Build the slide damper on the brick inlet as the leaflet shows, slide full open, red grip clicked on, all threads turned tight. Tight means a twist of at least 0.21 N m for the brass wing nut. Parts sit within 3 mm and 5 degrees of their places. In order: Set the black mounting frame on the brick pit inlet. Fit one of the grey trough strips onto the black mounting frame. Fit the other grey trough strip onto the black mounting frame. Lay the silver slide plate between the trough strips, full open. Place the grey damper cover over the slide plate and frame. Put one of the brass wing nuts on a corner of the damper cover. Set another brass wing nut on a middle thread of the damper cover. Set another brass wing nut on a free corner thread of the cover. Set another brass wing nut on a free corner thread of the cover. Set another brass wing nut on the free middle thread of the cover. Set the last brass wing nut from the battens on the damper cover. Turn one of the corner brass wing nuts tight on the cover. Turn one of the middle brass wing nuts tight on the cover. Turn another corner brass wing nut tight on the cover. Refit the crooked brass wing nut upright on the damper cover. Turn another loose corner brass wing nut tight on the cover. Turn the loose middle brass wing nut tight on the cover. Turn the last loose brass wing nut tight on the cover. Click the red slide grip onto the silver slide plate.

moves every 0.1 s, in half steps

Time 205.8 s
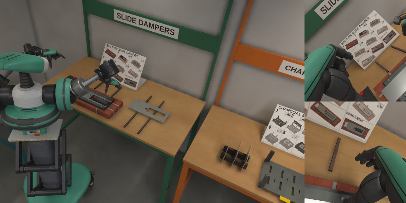C541 R447818643490599508568501573096t515492624i521602625m504603625r487603621l473598605e455715559 L353758638526594523430534438072t515512623i515394624m506457574r490460566l478461559e263780601

B504440439
B505439438
B505437436
B504436435
B504435435
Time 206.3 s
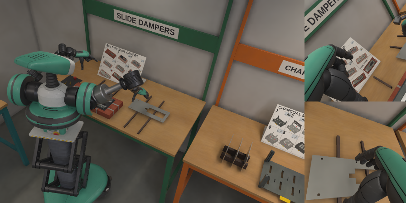C541 R503818619492599510583501555096t515492624i521602625m504603625r487603621l473598605e491715535 L411759636530594516417534456072t515512623i515394624m506457574r490460566l478461559e314780620

B504435435
B505436436
B505438437
B504440439
B504443442
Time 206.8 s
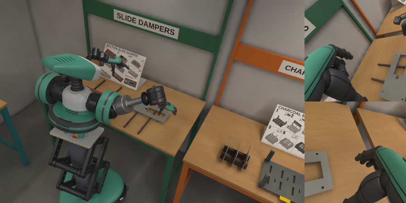C541 R553818581494599511594502534096t515492624i521602625m504603625r487603621l473598605e522715503 L467759620533594508409534477072t515512623i515394624m506457574r490460566l478461559e369780627

B504446445
B504449449
B504453453
B504458457
B504463462
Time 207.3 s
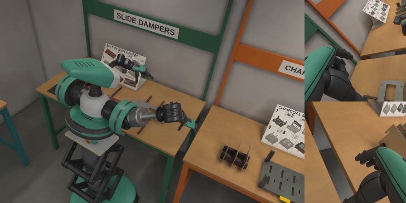C541 R584819544496599512599502516096t515492624i521602625m504603625r487603621l473598605e540715474 L508759598534594502406534494072t515512623i515394624m506457574r490460566l478461559e413780624

B503468467
B503473473
B502479479
B502485485
B501491491
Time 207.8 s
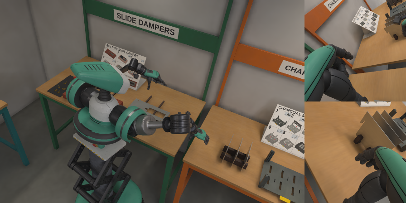C541 R598819524498599513600502507096t515492624i521602625m504603625r487603621l473598605e547715458 L526759584534594499406534503072t515512623i515394624m506457574r490460566l478461559e434780619

hold
hold
hold
hold
hold
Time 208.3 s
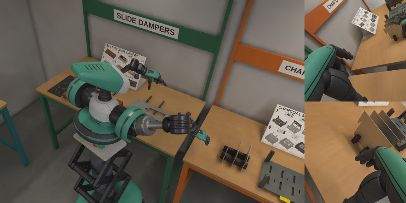C541 R598818523498599512600501507096t515492624i521602625m504603625r487603621l473598605e547715457 L527758584534594499406534503072t515512623i515394624m506457574r490460566l478461559e435780618

hold
hold
hold
hold
L503512503499502502500t500491502i500511502
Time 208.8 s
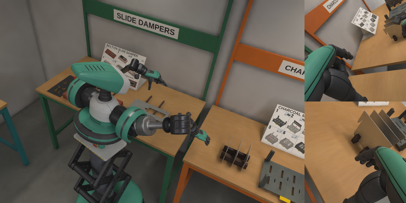C541 R598818523498599512600501507096t515492624i521602625m504603625r487603621l473598605e547715457 L527758583534594499406534503072t515512623i515394624m506457574r490460566l478461559e436780618

L508530507501506504500t500486502i500517502
L516556516502510507500t500486501i500516501
L519578524503512510500i500511500
L522592527502514511500i500511500
L524594527502516511500i500512500
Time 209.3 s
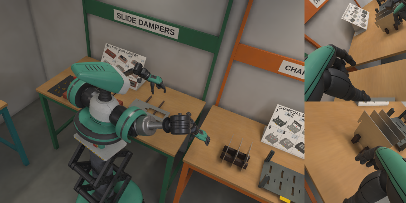C541 R598818523498599513600501507096t515492624i521602625m504603625r487603621l473598605e547715457 L531774588527596497405527512044t516495626i515416626m506457574r490460566l478461559e432786617

L527596526502516511500t500499498i500511500
L525596526502516511500t500493500i500505500
L524598527502516511500t500489500i500503500
L524596527502516511500t500489500i500501500
L524596527504516512500t500490500
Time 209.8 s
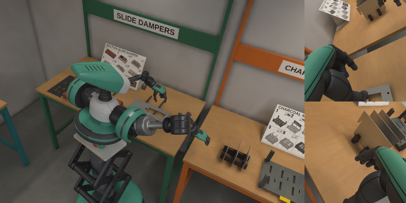C541 R598818523498599513600501507096t515492624i521602625m504603625r487603621l473598605e547715457 L537801595516599496405516527030t516486625i515426626m507457574r490460566l478461559e432792614

L525596526504516512500t499499499i500504499
L525596526504516512500t499500500i499500500
L525596526505516510500t500499500i500501500
L525592526505514510500t500492499i500505499m500500499r500500499l501500499
L523584525505514510500t500498500i500499500m500500501r500500501l501500500
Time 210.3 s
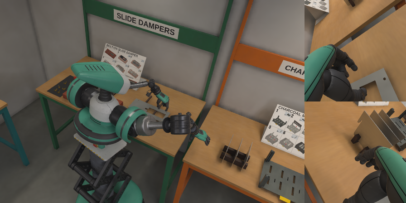C541 R598818523498599512600501507096t515492624i521602625m504603625r487603621l473598605e547715457 L544826602504600498409504541023t515481624i515429625m507457574r490460566l479461559e439793609

L517562519504510508500t500499500
L509540511503506503500r500500501l500500501
L504518506
hold
L500498500500500500500
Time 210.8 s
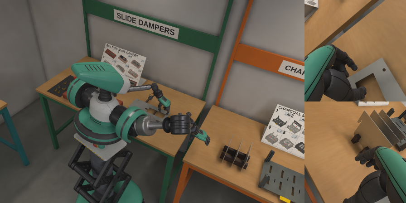C541 R598818523498599513600501507096t515492624i521602625m504603625r487603621l473598605e547715457 L546836605500600500411500546023t515480624i515427625m507457575r490460567l479461560e444793606

hold
hold
hold
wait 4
L508508496
L516518495500502500500
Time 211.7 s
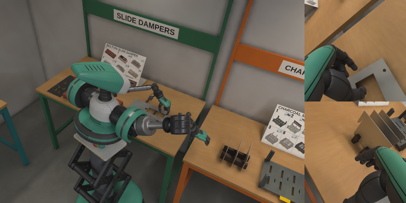C541 R598818523498599512600501507096t515492624i521602625m504603625r487603621l473598605e547715457 L547837605500600500411500546023t515480624i515427625m507457575r490460567l479461560e444793606

L522530493
L522536491500502500500
L515534493
L505528498
L500524500
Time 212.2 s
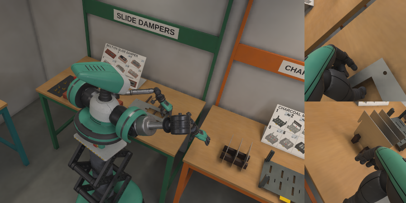C541 R598818523498599513600501507096t515492624i521602625m504603625r487603621l473598605e547715457 L551845604500600500412500548023t515480624i515427625m507457575r490460567l479461560e450793601

L500518500
L500510500
hold
hold
L497500501
Lt500497500i500502500
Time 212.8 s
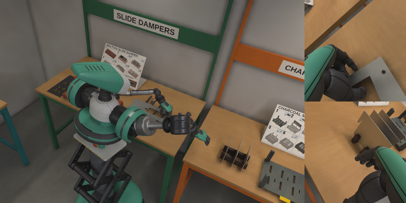C541 R598818523498599513600501507096t515492624i521602625m504603625r487603621l473598605e547715457 L551847604500600500412500548024t515480624i515426625m507457575r490460567l479461560e450793600

L500500500500502500500t500495500i500505500
Lt500495500
Lt500495500i500505500
L497500501t500496500i500505500
Lt500496500i500505500
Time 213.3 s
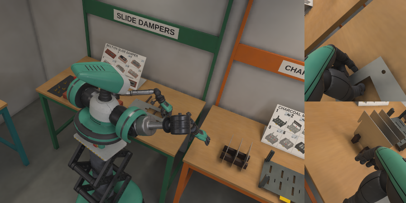C541 R598818523498599513600501507096t515492624i521602625m504603625r487603621l473598605e547715457 L551847603500600500413500548013t515473624i515432626m507457575r490460567l479461560e450793600

Lt499496500i500506500
L500500500t500496500i501506500
Lt500496500i501506500
Lt500501500i500503500
Lt501495499i501507498m500500499r500500499l500500499
Lt501490497i502511496m500500497r500500497l500500498
Lt501486496i502514495l501500497
